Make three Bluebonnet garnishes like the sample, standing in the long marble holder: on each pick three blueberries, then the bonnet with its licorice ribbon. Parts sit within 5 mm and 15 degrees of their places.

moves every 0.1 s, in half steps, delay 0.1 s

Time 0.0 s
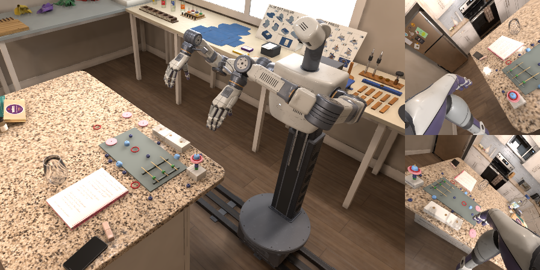C539 R474708612500600500429500430096t515488623i521606624m504606625r487607622l472604602e532715673 L520688504500600500571500570096t515512623i521394624m504394625r487393622l472396602e601653468

hold
B500498499
B500491495
B500482490
B500473485
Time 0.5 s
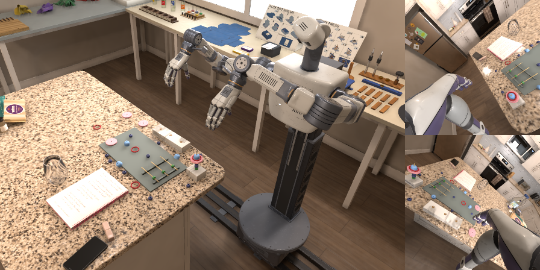C539 R474707614500600500428500430096t515488623i521606624m504606625r487607622l472604602e531715675 L519688506500600500572500570096t515512623i521394624m504394625r487393622l472396602e600653469

B500464480
B501456476
B502449472
B503443468
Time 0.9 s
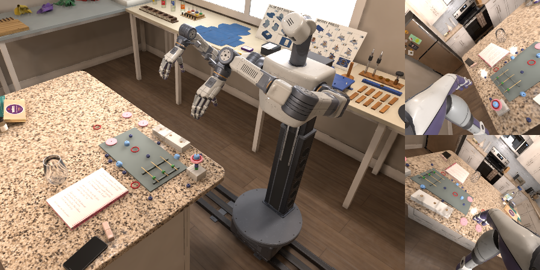C539 R465708635500600500424500435096t515488623i521606624m504606625r487607622l472604602e527715690 L503688524500600500576500565096t515512623i521394624m504394625r487393622l472396602e584653481

B505438465
B507433463
B509431462
B511429460
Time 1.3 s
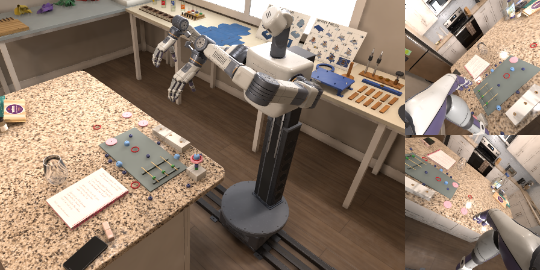C539 R451708669500600500418500443096t515488623i521606624m504606625r487607622l472604602e519715716 L478688555500600500582500557096t515512623i521394624m504394625r487393622l472396602e556653503

B513429460
B515429460
B516432462
B518435463
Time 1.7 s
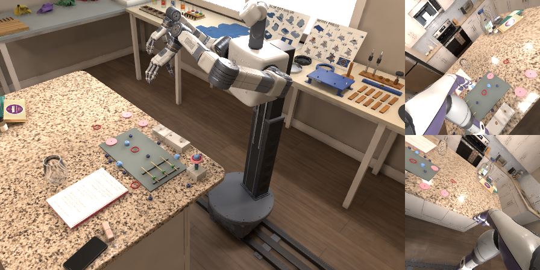C539 R438708708500600500412500453096t515488623i521606624m504606625r487607622l472604602e511715746 L451688591500600500588500547096t515512623i521394624m504394625r487393622l472396602e523653530

B519439465
B518445468
B517452471
B516459475
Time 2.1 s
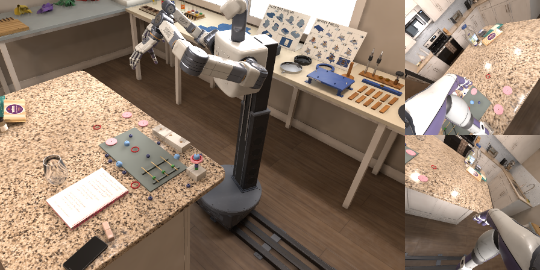C539 R428708740500600500408500462096t515488623i521606624m504606625r487607622l472604602e505715772 L429688622500600500592500538096t515512623i521394624m504394625r487393622l472396602e494653556

B514467480
B511475485
B508483489
B504491494
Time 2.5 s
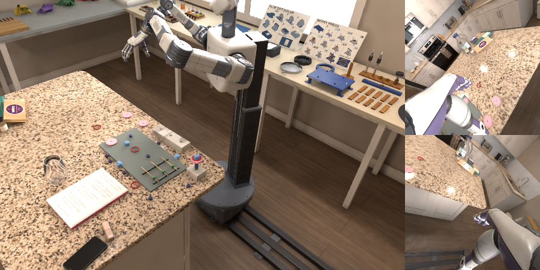C539 R423708757500600500406500467096t515488623i521606624m504606625r487607622l472604602e501715786 L418688639500600500594500533096t515512623i521394624m504394625r487393622l472396602e477653571

hold
hold
hold
hold
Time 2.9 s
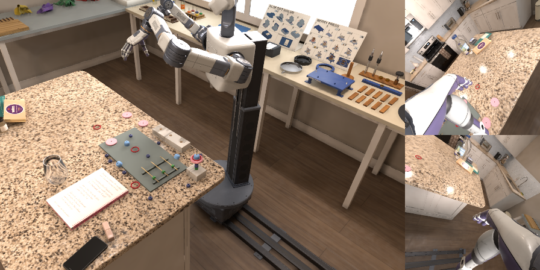C539 R423708758500600500405500467096t515488623i521606624m504606625r487607622l472604602e501715788 L417687641500600500595500533096t515512623i521394624m504394625r487393622l472396602e475653573

hold
hold
hold
hold
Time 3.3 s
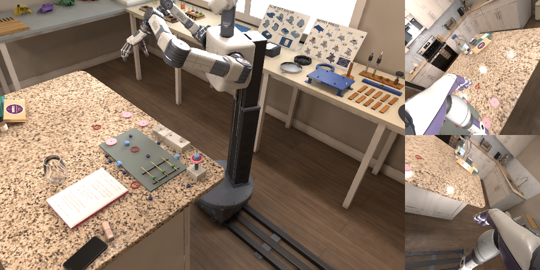C539 R423708758500600500405500467096t515488623i521606624m504606625r487607622l472604602e501715788 L417688641500600500595500533096t515512623i521394624m504394625r487393622l472396602e475653573

hold
hold
hold
Lm500502500
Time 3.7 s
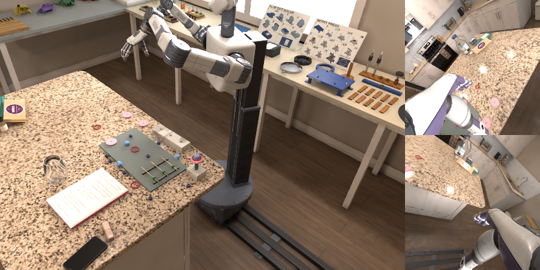C539 R423708758500600500405500467096t515488623i521606624m504606625r487607622l472604602e501715788 L417688641500600500595500533096t515512623i521394624m504394625r487393622l472396602e475653573

Li498500500m500519499r500511501l500502501
Li496500500m500544485r500542494l502524507
Li495500500m502554462r502563467l506554496
Lm502539457r503549448l507560468
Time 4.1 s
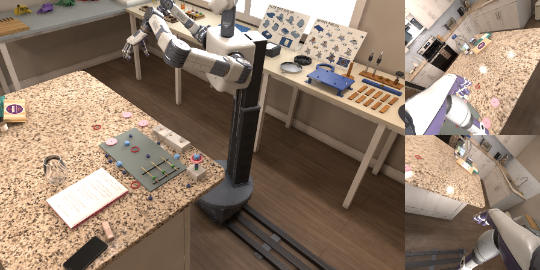C539 R423708758500600500405500467096t515488623i521606624m504606625r487607622l472604602e501715788 L417688641500600500595500533085t515512623i518395624m504430616r487425619l473413608e475653573

Li498500500m502516471r502521458l505536455
Ll501510466
Lm500501494
Lt500499500i500501500m500500495r500499495l500499495
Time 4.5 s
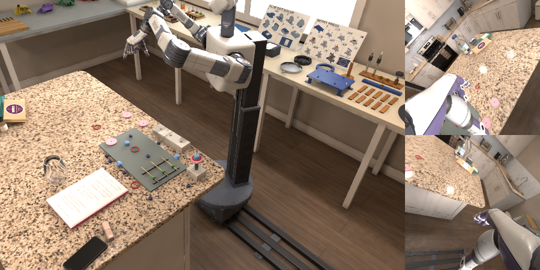C539 R423708758500600500405500467096t515488623i521606624m504606625r487607622l472604602e501715788 L417688641500600500595500533071t515512623i515395624m506456579r490461570l478462564e475653573

L504508488t500488501i500511501l501499497
L512520468496498498500t500485501i500513501
L522534440494496496500t500486501i500515501
L530546420490494494500t500487500i500514500
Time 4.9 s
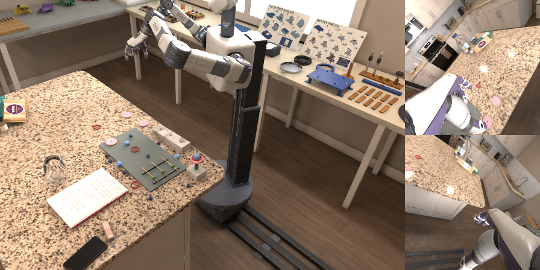C539 R423708758500600500405500467096t515488623i521606624m504606625r487607622l472604602e501715788 L419690637501600498594500533052t515499624i515407625m506456574r490460566l479461560e475653571

L537554406488492492500t500487500i500513500
L537556404486492490500t500487500i500512500
L537556404484492490500t500489500i500512500
L537556406482490488500t500491500i500511500
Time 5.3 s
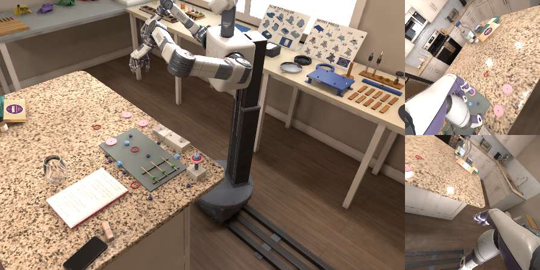C539 R423708758500600500405500467096t515488623i521606624m504606625r487607622l472604602e501715788 L426700619506599491592498538028t515484625i515424625m506456574r490460566l479461560e480657559

L537558406480490488500t500491500i500505500e536502452
L537558406480488488500t500498500i500504500e538492458
L537556404480488488500t500496500e536496460
L537556406478488486500t500495499i500506499l500500499e530504464
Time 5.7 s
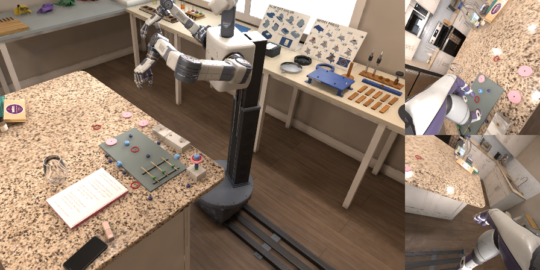C539 R423708758500600500405500467096t515488623i521606624m504606625r487607622l472604602e501715788 L433711600515597479589496545016t515476625i516432625m506456574r490460566l479461560e487658549

L537558406478488486500t501484495i502517495m500500497r500500497l500500498e532494470
L535558406478488486500t500494499i500506499m500500499r500500499l500500499e530496474
L535558406478488488500t500504501i499494501m500500501r500500501l500500501e528508470
L537558408478488488500i498489503e522520472
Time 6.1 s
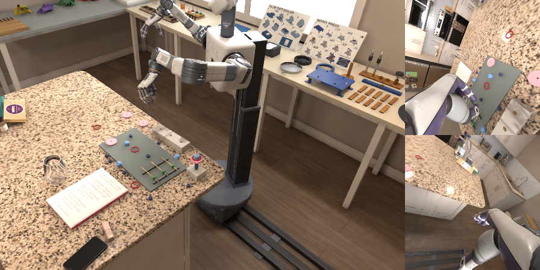C539 R423708758500600500405500467096t515488623i521606624m504606625r487607622l472604602e501715788 L441722582526591468585495553001t516466622i516442623m506456573r490460565l479461558e494658543

L539562406478488488500
L537560406478488486500
L537562406478488486500
L537560406480488488500
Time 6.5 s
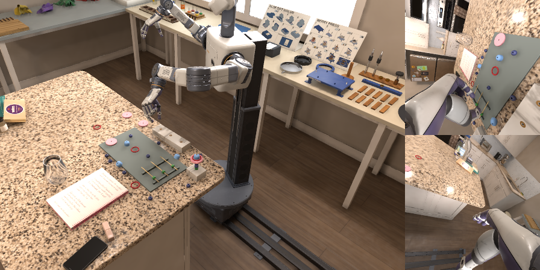C539 R423708758500600500405500467096t515488623i521606624m504606625r487607622l472604602e501715788 L449734563536583458580496560012t515473624i515434626m506456574r490460566l479461560e499662537

L539562408480490490500
L539562408482492490500
L539564408484492490500e528544472
L539564408484492490500
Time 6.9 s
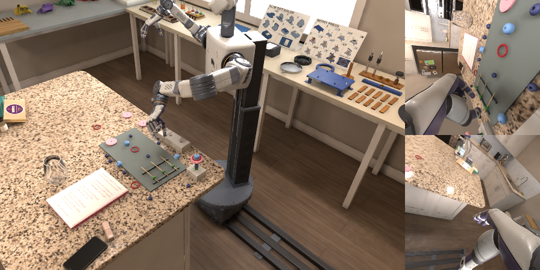C539 R423708758500600500405500467096t515488623i521606624m504606625r487607622l472604602e501715788 L457745545546574451575497566013t515473624i515434626m506456574r490460566l479461560e503668532

L539564414486492492500
L536560424488494494500
L530550442492496496500
L522538462494498498500
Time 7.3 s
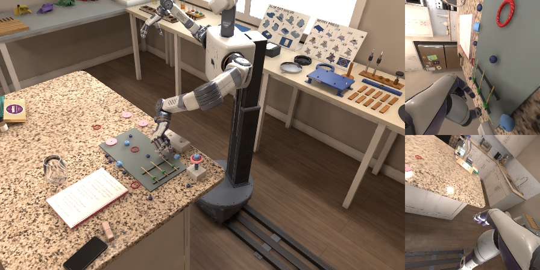C539 R423708758500600500405500467096t515488623i521606624m504606625r487607622l472604602e501715788 L465757529552567447572499570013t515473624i515434626m506456574r490460566l479461560e509676527

L512522480
L506510492
hold
hold
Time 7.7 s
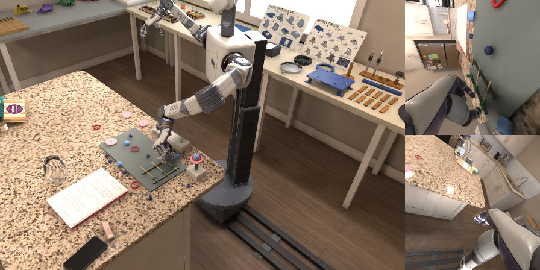C539 R423708758500600500405500467096t515488623i521606624m504606625r487607622l472604602e501715788 L467761525553566446571500570013t515473624i515434626m506456574r490460566l479461560e511678526

L500502500
L506514494
L512526486
L516528482
L516522484t499496500i500506500
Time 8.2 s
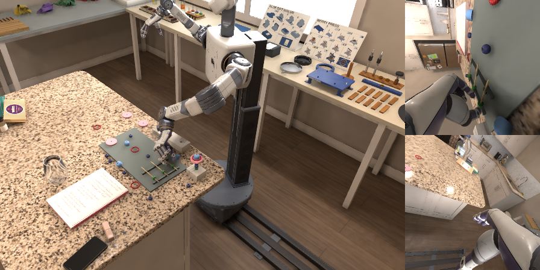C539 R423708758500600500405500467096t515488623i521606624m504606625r487607622l472604602e501715788 L468764524553566446571500570013t515473624i515434626m506456574r490460566l479461560e511679526

L510512490
L506506496t500496501i501506500
Lt500496500i501506500
Lt500496500i501506500
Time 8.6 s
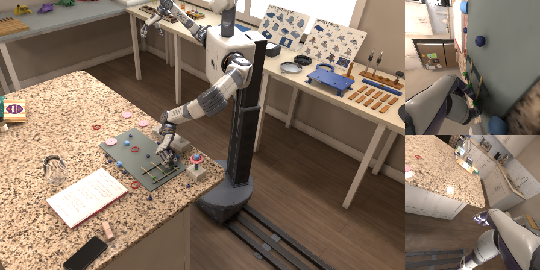C539 R423708758500600500405500467096t515488623i521606624m504606625r487607622l472604602e501714788 L470767521553566446571500570006t515469624i515439626m506456574r490460566l479461560e513681525

Lt500498499i500503499
Lt501493498i501507497m500500498r500500498l500500498
Lm500500497r500500497l501500497
L500494500t501492498m500500497r500500497
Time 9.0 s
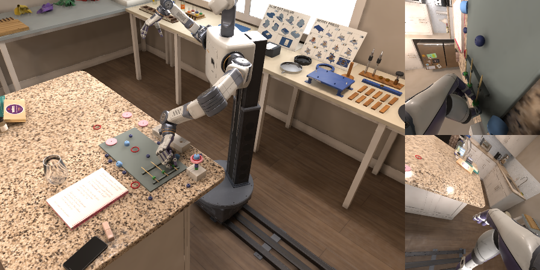C539 R423708758500600500405500467096t515488623i521606624m504606625r487607622l472604602e501715788 L470767522553566446571500570004t514468624i516441626m506456574r490460566l478461559e513681525

L500480500m500500497r500500497l501500497
L498462506504502502500
L496446514514504508500m500500497r500500497l500499498e548480482
L494440528524506512500e566488476
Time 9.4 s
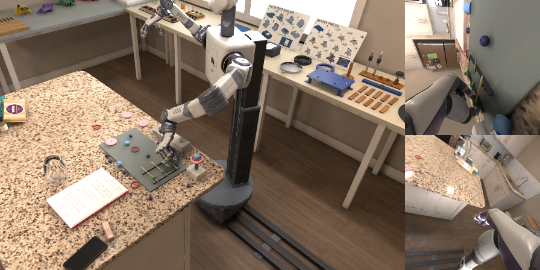C539 R423708758500600500405500467096t515488623i521606624m504606625r487607622l472604602e501715788 L470763522552566446572500570004t515468624i516441625m506456570r490460562l479461556e514679524

L490440540530508516500m500500497r500499498l500499499
L488448550534510520500
L486460554536510520500
L486468554538510520500
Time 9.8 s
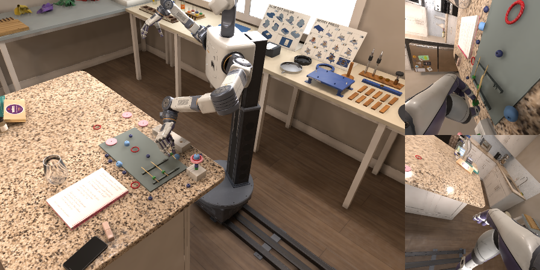C539 R423708758500600500405500467096t515488623i521606624m504606625r487607622l472604602e501715788 L468753529542580457576495565004t515468624i516441625m506456567r490459559l479459554e526676521

L486474552536510520500
L488478548536510520500
L488482548536512520500
L488486546538512520500
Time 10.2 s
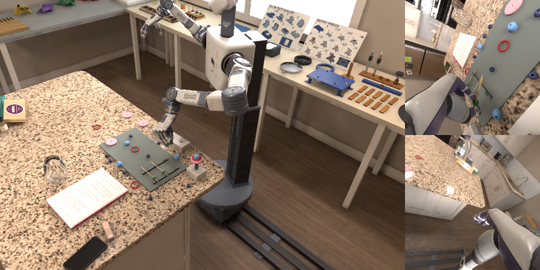C539 R423708758500600500405500467096t515488623i521606624m504606625r487607622l472604602e501715788 L465748540528593476581491558004t515468624i516441625m506456567r490459559l479459554e536676519

L488488548538510520500
L488488546538510520500
L488490546536510520500
L488494546536512520500
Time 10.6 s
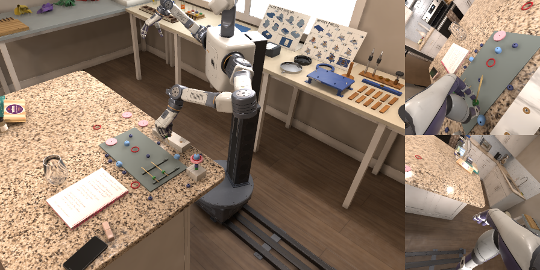C539 R423708758500600500405500467096t515488623i521606624m504606625r487607622l472604602e501715788 L461745550513599498586489550004t515468624i516441625m506456567r490459559l479459554e545678518

L486496548536512520500
L486496548538510520500
L486498550538510520500
L486500552538510520500
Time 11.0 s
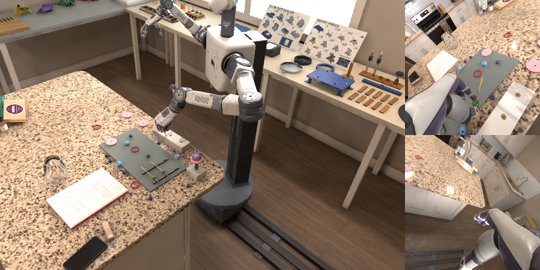C539 R423708758500600500405500467096t515488623i521606624m504606625r487607622l472604602e501715788 L458744560501598521591491540004t515468624i516441625m506456567r490459559l479459554e551681518

L484504556538512520500
L484506560538510520500
L482510564536510520500e490506500
L482520564534510518500
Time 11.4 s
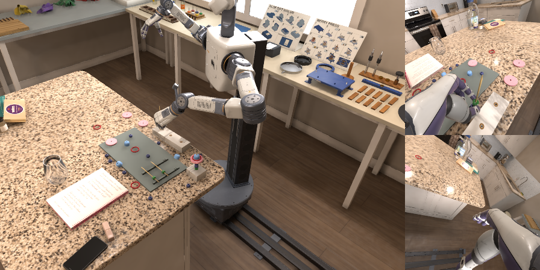C539 R423708758500600500405500467096t515488623i521606624m504606625r487607622l472604602e501715788 L455744572490589545595494532004t515468624i516441625m506456567r490459559l479459554e554684518

L482530558530508516500
L486538544522506512500
L494538524512504508500
L498530506
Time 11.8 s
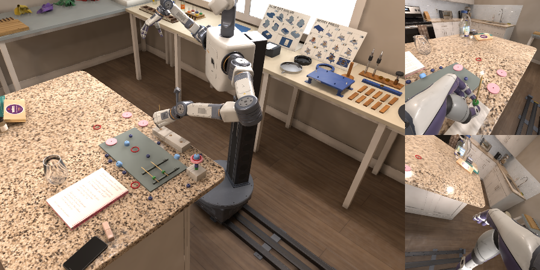C539 R423708758500600500405500467096t515488623i521606624m504606625r487607622l472604602e501715788 L451749584484577562597499526004t515468624i516441625m506456567r490459559l479459554e548687517

hold
L502504500t502493498r500499499l500500499
hold
hold
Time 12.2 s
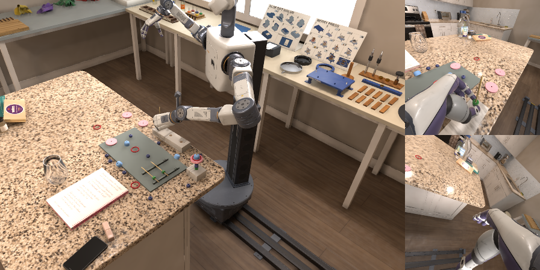C539 R423708758500600500405500467096t515488623i521606624m504606625r487607622l472604602e501715788 L451752585483575563597500525004t515468624i516441626m506456567r490459559l478459554e547689517

hold
L500504498500500498500
L500510498
L500510498500500498500
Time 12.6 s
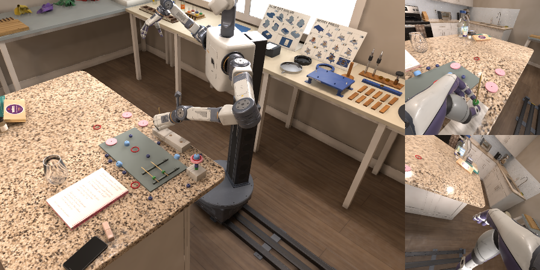C539 R423708758500600500405500467096t515488623i521606624m504606625r487607622l472604602e501715788 L451753585484576563597500525004t516468624i516441626m506456567r490458558l478459553e547689517

L500508500
L500504500
L500504500
L500504500
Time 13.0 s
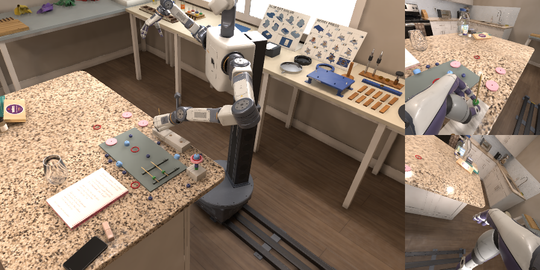C539 R423708758500600500405500467096t515488623i521606624m504606625r487607622l472604602e501715788 L451754585484576563597499525004t516468624i516441626m506456567r490458558l478459553e547689517

L500504500
L500504500
L500504498
L500504500
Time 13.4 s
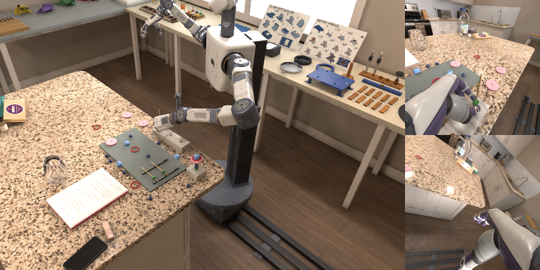C539 R423708758500600500405500467096t515488623i521606624m504606625r487607622l472604602e501715788 L451755585484576563597499525004t516468624i516441626m506456567r490458558l478459553e547689517

L500504500
L500504500
hold
L500502500
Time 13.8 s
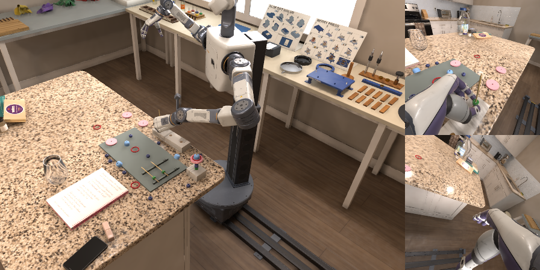C539 R423708758500600500405500467096t515488623i521606624m504606625r487607622l472604602e501715788 L451756585484576563597499525004t516468624i516441626m506456567r490458558l478459553e546690517

hold
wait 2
L500510500t500493498i501507498
L500518500
L500522500
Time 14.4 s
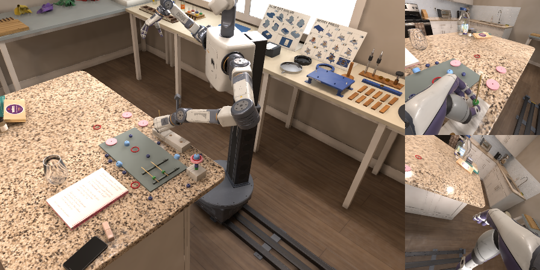C539 R423708758500600500405500467096t515488623i521606624m504606625r487607622l472604602e501715788 L451756585484576563597499525004t515468624i516441626m506456567r490458558l478459553e546690517

L500520500t500495499i500505499
L500514500t500498500i500502500
Lt500501500i500499500
Lt501503500i500497500
